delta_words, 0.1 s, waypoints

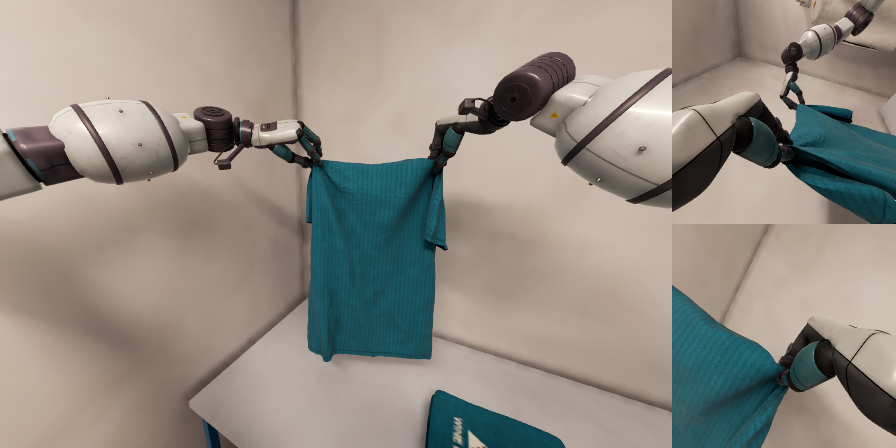R 271 -6 633, -12 84 53, -9 -54 83, 0, tips 21 48 154, 29 63 155, 4 59 153. L -60 -14 647, 62 55 56, -77 55 32, 0, tips 24 -48 154, 31 -67 156, 6 -60 153. Base. Head 17 14. Camera 786, 0 25 97, 100 0 0

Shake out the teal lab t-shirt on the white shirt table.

R left 1 up 5 away 5 tipaway 1 cw 1 tipright 2t505538482i499474488m503490495 L left 4 down 2 away 6 tipnear 1 ccw 2t502463483i497529486m501508495
